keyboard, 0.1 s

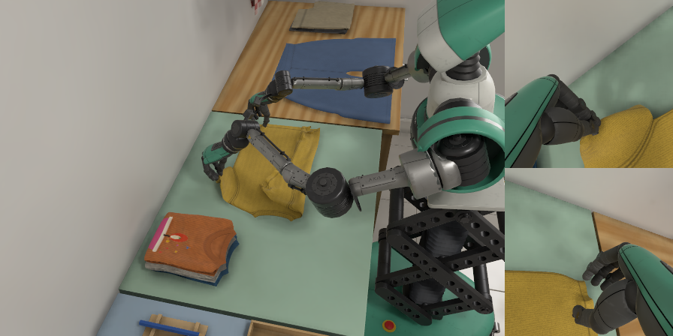R -32 1023 1330, -1 100 0, -70 0 72, 37, tips 15 21 124, 21 73 125, 4 73 125, -13 72 122, -28 75 110. L -161 1003 1056, 0 100 0, 97 0 -24, 0, tips 13 -43 125, 21 -49 125, 3 -51 127, -13 -47 122, -28 -49 109. Base. Camera 1067, -4 68 73, 100 6 0

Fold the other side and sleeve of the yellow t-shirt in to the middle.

R> f3 x4
